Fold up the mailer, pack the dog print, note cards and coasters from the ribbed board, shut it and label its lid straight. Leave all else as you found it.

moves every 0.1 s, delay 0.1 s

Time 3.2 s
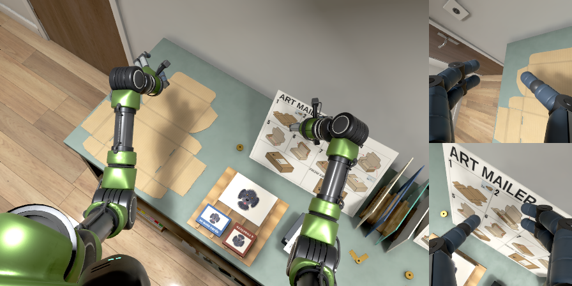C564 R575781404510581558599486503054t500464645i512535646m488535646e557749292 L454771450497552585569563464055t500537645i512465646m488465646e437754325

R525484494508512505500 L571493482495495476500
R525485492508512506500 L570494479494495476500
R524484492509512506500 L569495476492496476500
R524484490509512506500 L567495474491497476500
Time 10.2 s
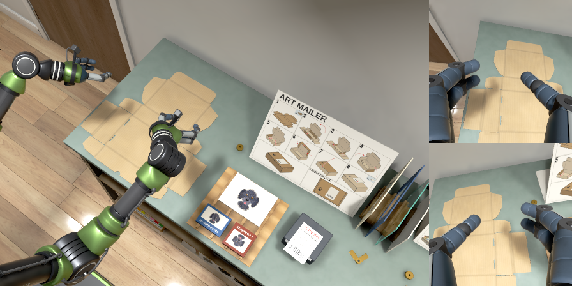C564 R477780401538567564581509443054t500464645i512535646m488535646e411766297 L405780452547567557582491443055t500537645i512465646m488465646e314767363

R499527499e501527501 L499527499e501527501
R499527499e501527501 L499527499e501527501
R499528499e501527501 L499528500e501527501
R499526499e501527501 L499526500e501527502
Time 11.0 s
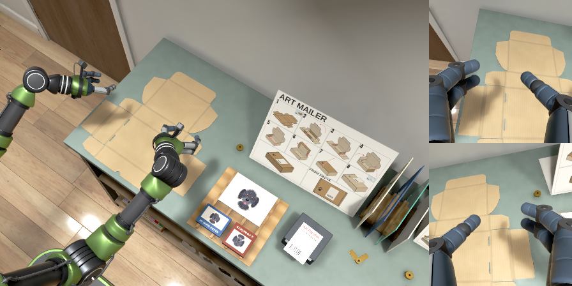C564 R477798401538567564581509443054t500464645i512535646m488535646e411784297 L405798452547567557582491443055t500537645i512465646m488465646e314785363

R499526499e501527502 L499526499e501527501
R499526500e501527502 L499526499e501527502
R499527500e501527502 L499527499e501527501
R499525500e502526502 L499526499e501527502
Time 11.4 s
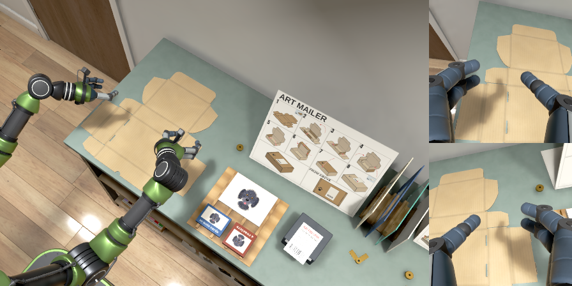C564 R477807401538567564581509443054t500464645i512535646m488535646e411793297 L405807452547567557582491443055t500537645i512465646m488465646e314794363

R500521499e502526502 L499521500e502526503
R500515499e502520502 L499515500e502520503
hold
hold
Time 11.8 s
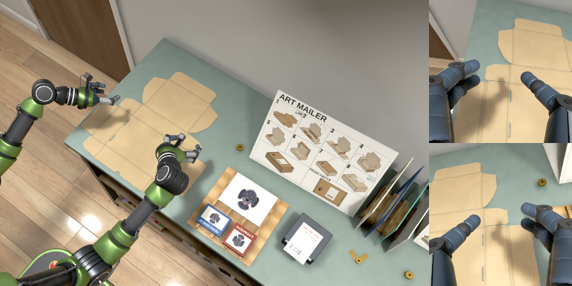C564 R477814401538567564581509443054t500464645i512535646m488535646e411803297 L405814452547567557582491443055t500537645i512465646m488465646e314804364

hold
hold
R502517508 L503517507
R506534516 L506534516
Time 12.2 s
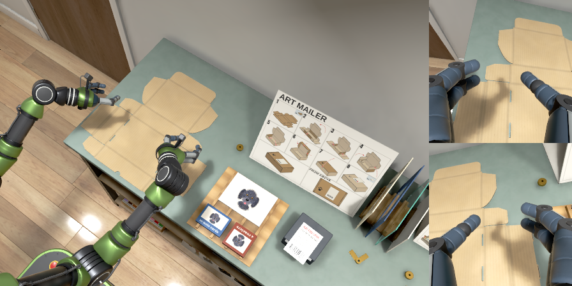C564 R477814401538567564581509443054t500464645i512535646m488535646e411803297 L405814452547567557582491443055t500537645i512465646m488465646e314804364

R508547523 L508547524
R509551525 L508551526
R507549522 L507549522
R505545517 L505545517
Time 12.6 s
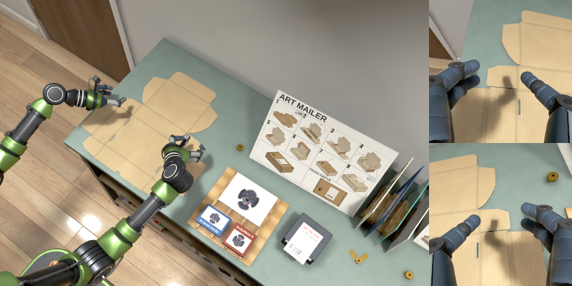C564 R480829409538567564581509443054t500464645i512535646m488535646e413801300 L408829459547567557581491443055t500537645i512465646m488465646e316802367

R502538510 L503538509
R499531505 L501531504
R497527501 L500527499
R497523500 L500524497
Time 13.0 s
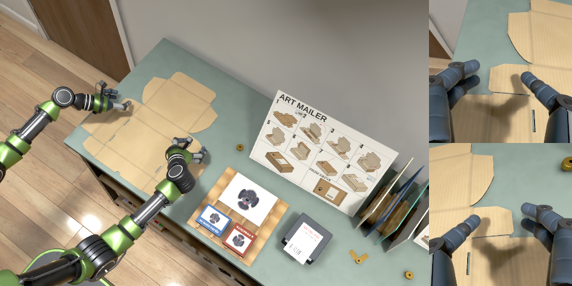C564 R481843413538567564581509443054t500464645i512535646m488535646e415799303 L409843463547567557582491443055t500537645i512465646m488465646e318799370

R497517499 L500517497
hold
hold
Rm500501501 Lm500500501
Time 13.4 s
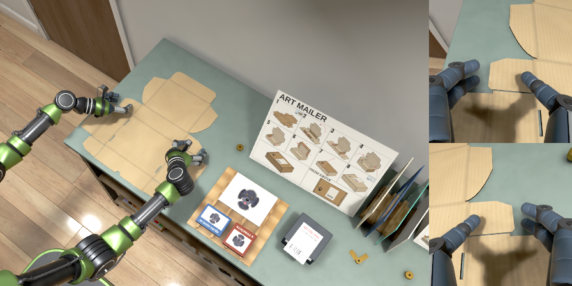C564 R480846413539566564581508443054t500464645i512535646m488535646e415798304 L409846463548566558581492443055t500537645i512465646m488465646e318799370

hold
hold
R492502497 L499502492
R484500494 L498500484m500499501
R474500489m500501501 L488499477
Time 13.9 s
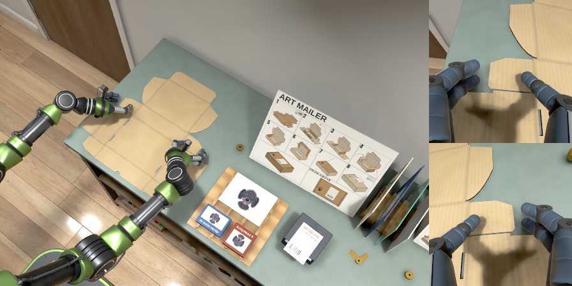C564 R480846413539566564581508443055t500464645i512535646m488536646e414799304 L409846462547566558582492443055t500537645i512465646m488464647e318799370

R466500484500499501500 L476499474
R461500480 L465499474
R458500478 L459500475499499499500
R457500478500499501500m500498500 L457500475m500501500
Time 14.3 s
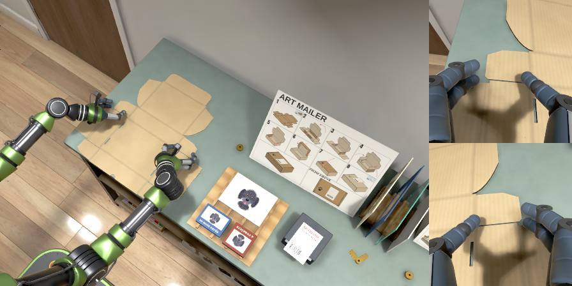C564 R468845407538566564582508443056t500464645i512535646m488538647e405806295 L400845453547567558582492443055t500537645i512465646m488464647e310807360

R457500478m500497500 L457500476
R457501478 L457500476500499500500
R457501478500499501500m500497500 L457500476
R457501478 L457500475500498500500
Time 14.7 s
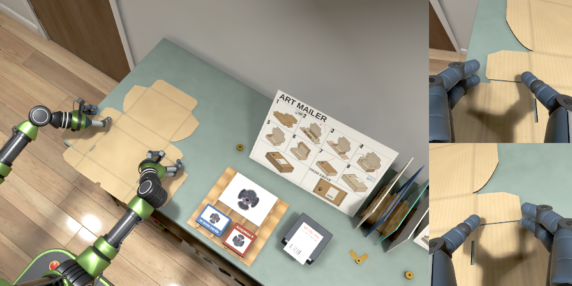C564 R456845401538566564582508444055t500464645i512535646m488537647e397810288 L388845447547566558582491443055t500537645i512465646m488464647e303811352

R459501478m500497499 L460500476
R470501484500499501500 L471500483
Rm500497499 L484500490
R493501496
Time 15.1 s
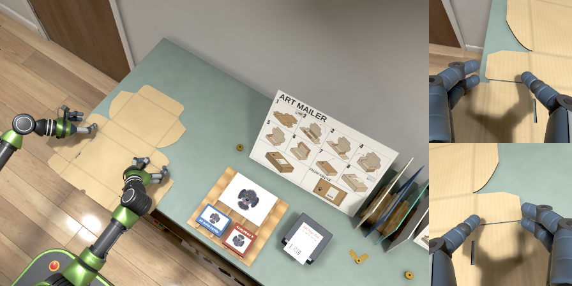C564 R444845395537567565583508445054t500464645i512535646m488535646e388813279 L376845440546566559583491445055t500537645i512465646m488464647e295814341

Rm500498500
Lm500501499
hold
R502494500 L500493501
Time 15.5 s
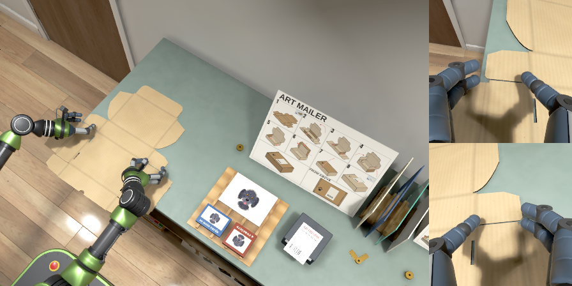C564 R444845395537567565583508445054t500464645i512535646m488535646e388813278 L376845440546566559583492445055t500537645i512465646m488465647e295814341

R508483502 L502481505
R512467503m500499500 L504465507
R510452502m500501500 L503452505m500499500
R505453500 L501455502
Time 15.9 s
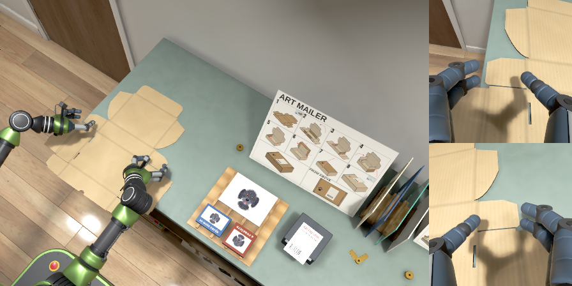C564 R446839395536567565583509445054t500464645i512535646m488534646e389813280 L377839441546566559583491445055t500537645i512465646m488465646e296814342

R501467499 L500469500
Rm500501500 L499485499
hold
hold
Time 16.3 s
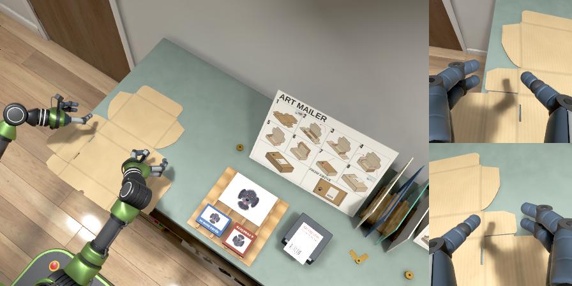C564 R447829395536567565583509445054t500464645i512535646m488535646e391813282 L377829442546566559583491445055t500537645i512465646m488465646e297813344

hold
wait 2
R494501496500499499500 L500499502506504501500t500509500i500491500m500491500
R488502492500499498500 L500498505512509502500t500517500i500483500m500483500
R483503489 L500498507516512503500t500524500i500476500m500476500
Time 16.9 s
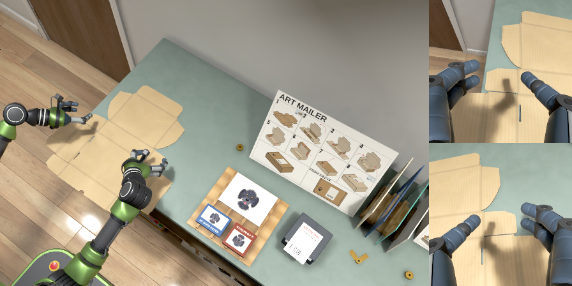C564 R447829395536567565583508445054t500464645i512535646m488535646e391813282 L377829442547566559582492444058t500538645i512463646m488463646e297813344

R481503488499500498500 L500498508518514503500t500524500i500478500m500475500
R481504488499500498500 L500498508519514503500t500523500i500481501m500480501
R481504488499500497500 L500498509519515503500m500489501
R481504488 L500498509519515503500i500490500m500492500
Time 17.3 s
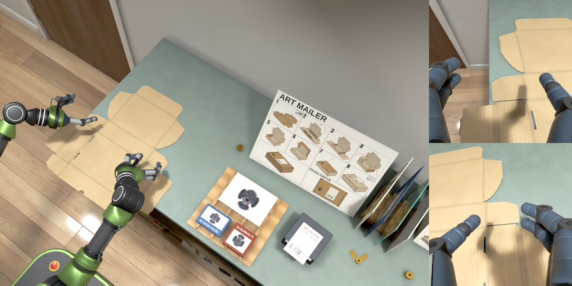C564 R441831392537567565584506445054t500464645i512535646m488535646e387814277 L377829445553556564573507432115t500567646i512436647m488434647e297813345

R481504488499500498500 L500498509519515504500i500494499
R480504487499500498500 L500498509519514504500
R480504487499500498500 L499498509519514503500
R481504487499500498500 L499498509519514503500
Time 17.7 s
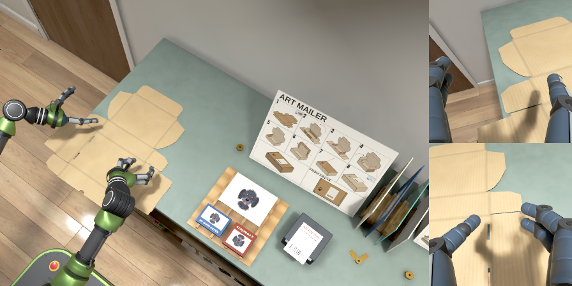C564 R435832388539566564584503445054t500464645i512535646m488535646e383815272 L378828448562544565561525425126t500575646i512426647m488426647e297812348

R481504488499500498500 L500498509519515503500
R481504488499500497500 L500498509518515504500
R481504488 L500498510518515504500
R481504488499500497500 L500498509518514503500
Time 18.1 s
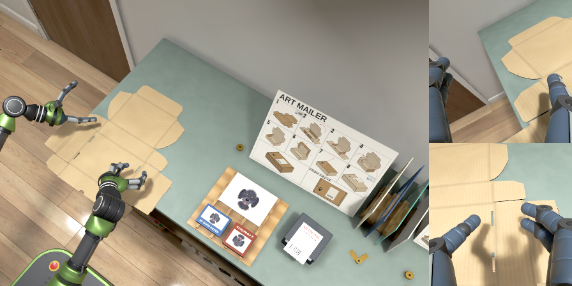C564 R429834384541566563584500445054t500464645i512535646m488535646e379815266 L378827451571533562547543423126t500575646i512426647m488426647e297812351

R481504487 L500497510519514503500
R481504487499500498500 L499497509519514503500
R481504487499500498500 L500497510519515503500
R481504488499500498500 L500498510519515503500
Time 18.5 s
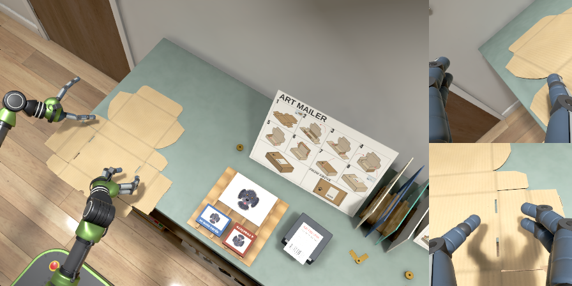C564 R423835380543566562584498445054t500464645i512535646m488535646e376815260 L378826454580523555533561427126t500575646i512426646m488426647e298810355

R481504488499500498500 L500498510519514504500
R481504488499500498500 L500498510519514504500
R481504487499500497500 L500497509519514504500
R481504487 L500497510519515503500
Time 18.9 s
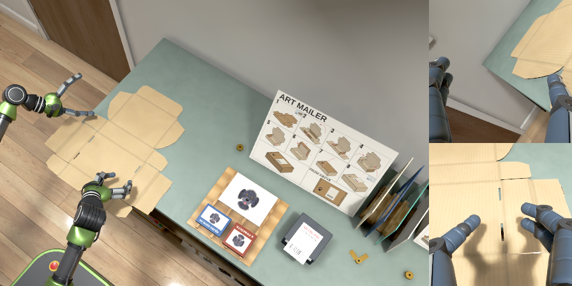C564 R417837377544566561583495445054t500464645i512535646m488535646e374814254 L378826458588516546519576438126t500575646i512426646m488426647e299808361

R481504487499500498500 L500497510519515503500
R481504487499500498500 L500497510519514503500
R481504488499500498500 L500497510518514504500
R481505488499500498500 L501497510518514504500
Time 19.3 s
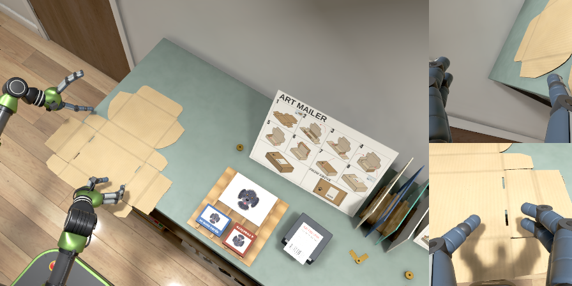C564 R411838373546565560583492445054t500464645i512535646m488535646e373813248 L379825461594510533507588454126t500575646i512426646m488426647e300805368

R481504488500500498500 L501497510519514504500
R481504487499500498500 L502497510519514503500
R481503487499500497500 L503498510519514504500
R481504487 L505498510519515504500
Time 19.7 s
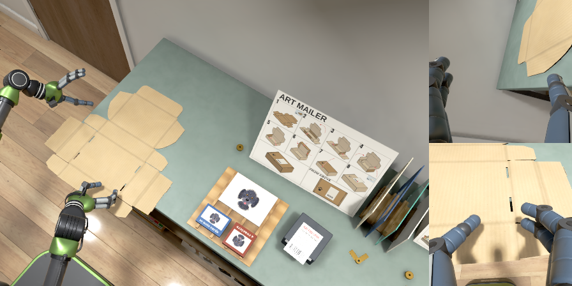C564 R405840369548564560583490445054t500464645i512535646m488535646e373812242 L379825464598508520497596473126t500575646i512426646m488426647e301801375

R483505488499500498500 L509501510518514504500
R488510492 L522509509515511503500
R494515496500500499500 L534516507511508502500
R498519498 L530515503
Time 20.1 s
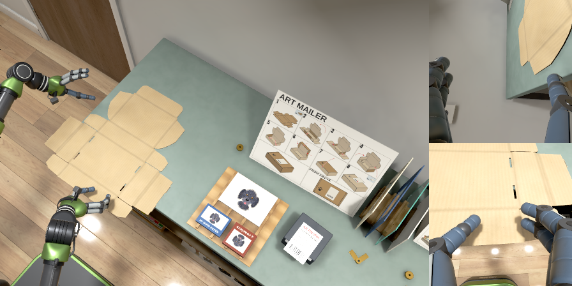C564 R399842365550564559582487445054t500464645i512535646m488535646e375811237 L383826468599510505491599496126t500575646i512426646m488426647e306794384

R500521499 L518509501
R500520499
R499520499 L503499499
R499514499 L510498497
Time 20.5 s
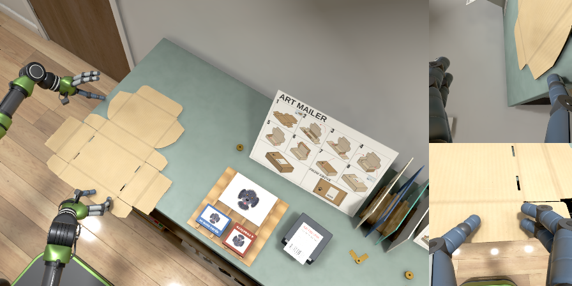C564 R399848365550564559582486445054t500464645i512535646m488535646e375811237 L390829469599510502490599500126t500575646i512426646m488426647e308792387

R500508500 L521499495
L529499494
Rt500499501 L532499493
R500500499 L532499492
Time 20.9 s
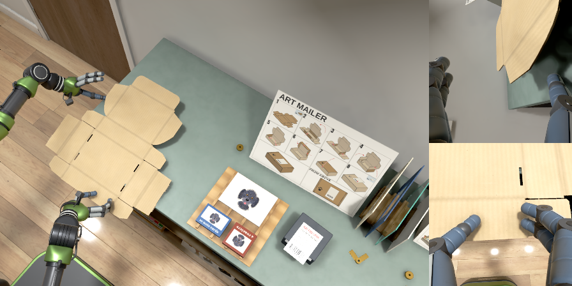C564 R399851365550564559582486445054t500464645i512535646m488535646e375811237 L395829468599510503490599500126t500575646i512426646m488426647e311791387

R500498499t500499501 L530499492
R500490502502498499500 L522498494
R501480506504497497500 L512499496
R504475513506495496500
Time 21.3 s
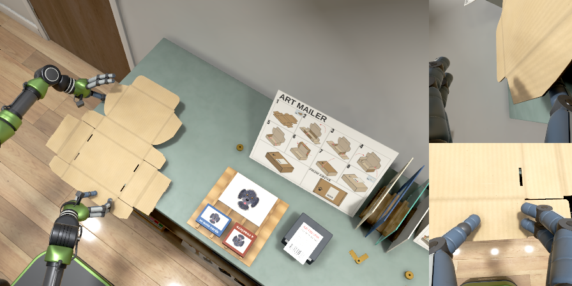C564 R399851366550563559583486445055t500463646i512535646m488535646e375811237 L405829466599510503490599500126t500575646i512426646m488426647e315789387

R508474522508493495500
R514481535510490493500
R520488547512488492500t500500499
R525494554514486491500 Lt500501499
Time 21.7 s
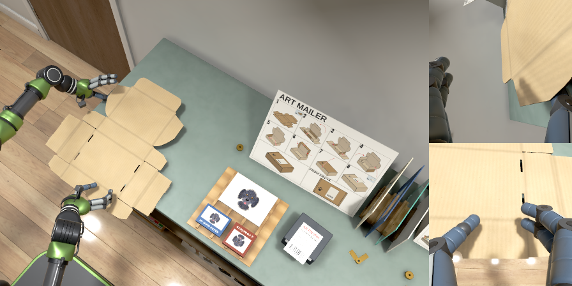C564 R402843374547554569586486452055t500463646i512535646m488535646e374812244 L406829466599510503490599500126t500575646i512426646m488426647e316788387

R526498555514486492500
R522506544512489494500
R515514530508493495500
R508521515
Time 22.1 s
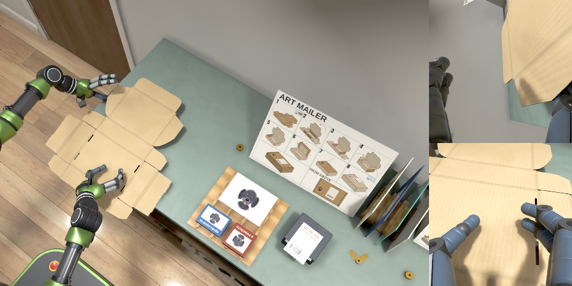C564 R409842390541541581591485462055t500463645i512535646m488535646e375814255 L406829466599511503489599500126t500576645i512426646m488426647e316788387

R503523505 Lt500499501
R501518501501499500500
R500513499
Rt500499501 Lt500498501
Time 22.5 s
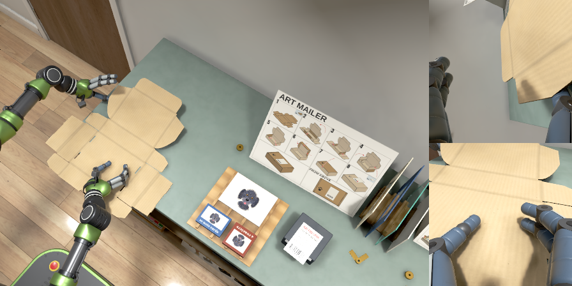C564 R411847394539536585592485464054t500464645i512535646m488535646e377815259 L406829465599510503490599500126t500577645i512426646m488426647e316788387

hold
Lt500498501
Rt500497501 Lt500497501
Rt500497502 L509492496501502502500
Rt500496502 L524481488503506504500
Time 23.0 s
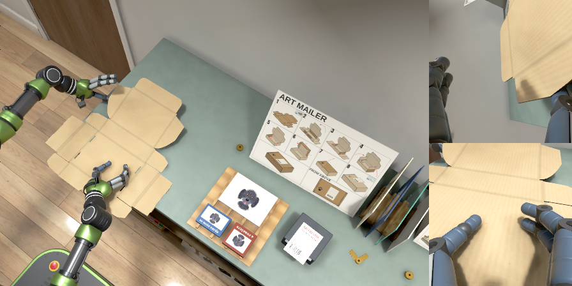C564 R411847394538535585592486464053t500465645i512535646m488536646e377815260 L406829465599510503490599500126t500575645i512426646m488426647e316788388

L529466480506509504500
Rt500495501 L521453474508512502500
Rt500493501 L504446470509513500500
L490443466510514498500
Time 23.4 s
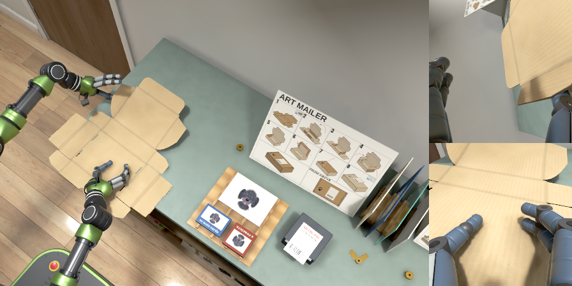C564 R411847395539535585592486463051t500467646i512535646m488536646e377815260 L412821461599514495486599506126t500576645i512426646m488426647e319788386

Rt500491501m500499501 L481445462510514497500t500496502
L476448459511513496500t500495502
Rt500490500 L473454455510511497500t500494503
Rt500489500 L471461450509507498500t500494503
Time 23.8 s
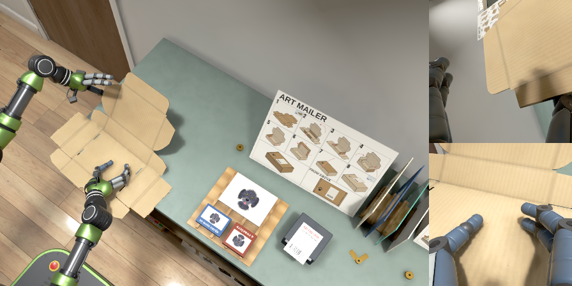C564 R412847395540535585592486463051t500467646i512535646m488536647e377815260 L408804450598514483489598519126t500578644i512426646m488426647e316794381

Rt500488500 L469469445507503501500t500494502
L467478441505497503500t500495502
Rt500488501 L466488438503492505500
Rt500488500 L466497437502486507500
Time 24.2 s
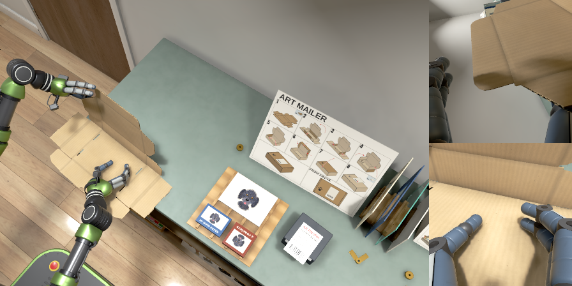C564 R412847395540534585592486463052t500466645i512535646m488535647e377815260 L397792431597517482489595529126t500572646i512426646m488426647e308805365

Rt500487500 L467507439500484508500t500499500
Rm500501499 L469515444498483508500t500501500
Rt500487500 L472522450497485507500t500502499
Rt500487500 L474526456497487506500t500502499
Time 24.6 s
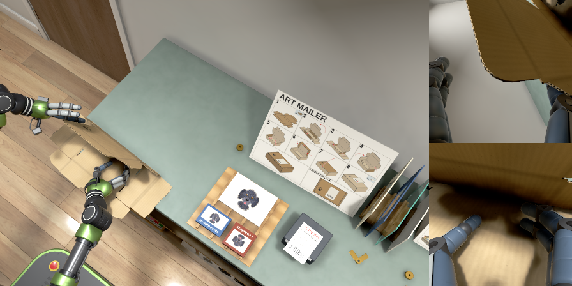C564 R412847395540534585592486463053t500465645i512535646m488534647e377815260 L387794414597525497477593528126t500572647i512426646m488426647e301811350

Rt500487501m500502500 L479523466498490504500t500502499
Rt500486500 L487515479t500502499
Rt500486501 Lt500502499
Lt500502499
